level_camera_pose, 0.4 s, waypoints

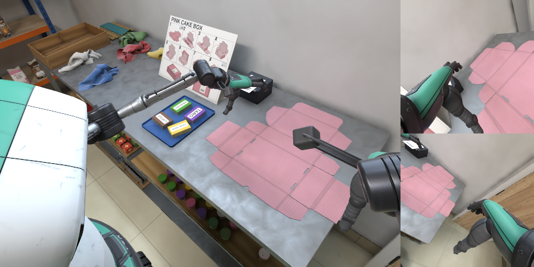R 228 399 217, 1 100 1, 69 -2 73, 96, tips 15 -11 123, 21 104 125, 4 106 125, -13 106 122, -28 103 103. L 105 568 703, 19 98 9, -88 21 -44, 96, tips 15 36 107, 21 -129 107, 4 -129 109, -13 -130 105, -30 -122 88. Base. Camera 1510, -7 71 70, 99 10 0
R557600304501600501569498573096t500500500i500500500m500500500r500500500l500500500 L526642426519598509412521456096t500500500i500500500m500500500r500500500l500500500 B500500500

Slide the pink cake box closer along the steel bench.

R567614323504600508560491579064t500520501i500481501m500480500r500480500l501488506 L531661439525596510410527466096t500486511i500520515m500520515r500520515l501517515
